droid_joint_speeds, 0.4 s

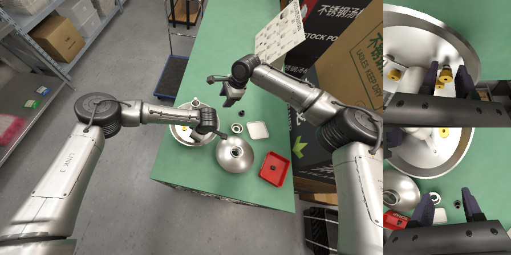R joints 81 26 -89 74 92 -78 -55, 621 -124 189, -4 19 -98, 98 20 0, 52. L joints 79 10 -107 90 73 -81 149, 484 -6 91, 8 17 -98, -90 43 0, 33. Torso joints 468. Base. Camera 221 4 715, 43 3 -90, 6 -100 0

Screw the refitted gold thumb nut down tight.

[0.00, 0.00, 0.00, 0.00, 0.00, 0.00, 0.00, 0.45, 0.00, 0.00, 0.00, 0.00, 0.00, 0.00, 0.00, 1.00, 0.000, 0.000, 0.000, 0.000]
